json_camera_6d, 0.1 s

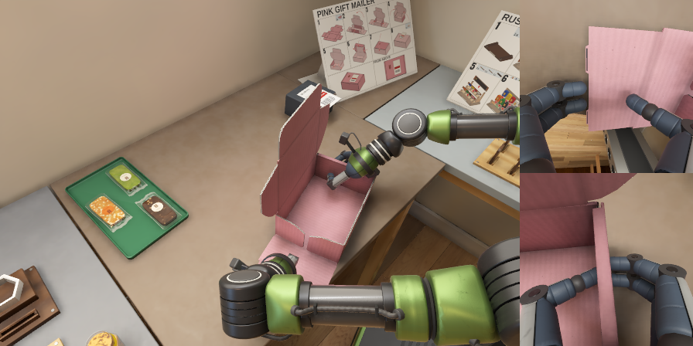R 183 4 935, -54 27 80, 51 -65 56, 4, tips 0 -12 125, 12 9 129, -12 9 129. L 37 251 708, 10 55 83, 49 -75 44, 46, tips 0 32 130, 12 -31 131, -12 -31 131. Base. Camera 692, 1 -70 -72
{"right": {"position": [0.183, 0.004, 0.935], "rotation": [-0.667, -0.714, -0.212, 0.513, -0.646, 0.565], "gripper": 0.004, "thumb": [0.000, -0.012, 0.125], "index": [0.012, 0.009, 0.129], "middle": [-0.012, 0.009, 0.129]}, "left": {"position": [0.037, 0.251, 0.708], "rotation": [-0.868, -0.361, 0.340, 0.487, -0.752, 0.444], "gripper": 0.046, "thumb": [0.000, 0.032, 0.130], "index": [0.012, -0.031, 0.131], "middle": [-0.012, -0.031, 0.131]}, "base": [0.000, 0.000, 0.000]}

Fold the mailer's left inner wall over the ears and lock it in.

{"right": {"position": [0.183, 0.006, 0.937], "rotation": [-0.656, -0.720, -0.229, 0.513, -0.647, 0.564], "gripper": 0.000, "thumb": [0.000, -0.002, 0.120], "index": [0.012, -0.001, 0.123], "middle": [-0.012, -0.002, 0.124]}, "left": {"position": [0.042, 0.246, 0.716], "rotation": [-0.868, -0.362, 0.339, 0.487, -0.752, 0.445], "gripper": 0.046, "thumb": [0.000, 0.032, 0.129], "index": [0.012, -0.031, 0.131], "middle": [-0.012, -0.031, 0.131]}, "base": [0.000, 0.000, 0.000]}
